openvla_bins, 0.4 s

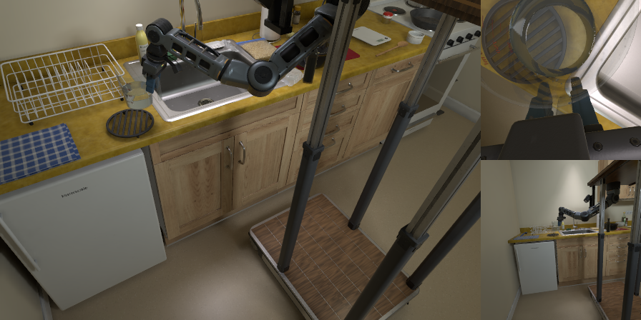R -325 -272 1225, -30 63 72, 28 -66 70, 26. Camera 1723, 4 -72 -69

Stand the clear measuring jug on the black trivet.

105 166 106 128 122 122 0
